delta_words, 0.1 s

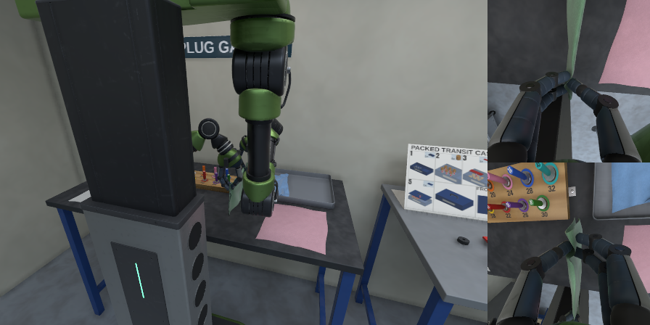R 8 415 965, -18 97 17, 94 21 -25, 0, tips 0 -3 144, 12 18 146, -12 10 146. L -48 415 779, 2 100 7, 96 0 -28, 0, tips 0 6 145, 12 -6 147, -12 -8 146. Base. Camera 577, 0 38 93, 100 -1 0

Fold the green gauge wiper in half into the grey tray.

R right 2 down 1 away 1 close 1t500505498i500500500m500494498 L right 1 away 1 tipaway 0 open 1t500494498i500505498m500504498 B500500500
